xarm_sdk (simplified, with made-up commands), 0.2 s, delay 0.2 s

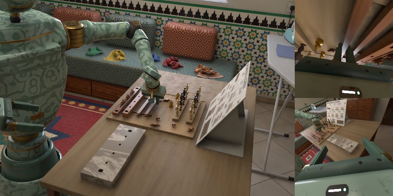R 462 -157 264, 36 88 -33, 93 -38 0, 110. L 340 522 32, -21 45 -87, -91 -42 0, 13. Base. Camera 1219 -505 752, -60 66 -46, 72 69 6
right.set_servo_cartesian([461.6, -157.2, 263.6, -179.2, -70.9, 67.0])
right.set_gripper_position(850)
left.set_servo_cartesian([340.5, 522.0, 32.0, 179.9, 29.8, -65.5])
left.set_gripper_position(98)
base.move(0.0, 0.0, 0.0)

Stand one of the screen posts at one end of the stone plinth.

right.set_servo_cartesian([461.5, -157.4, 263.6, -179.4, -70.9, 67.1])
left.set_servo_cartesian([360.9, 459.1, 82.2, 179.9, 12.7, -64.6])
left.set_gripper_position(0)
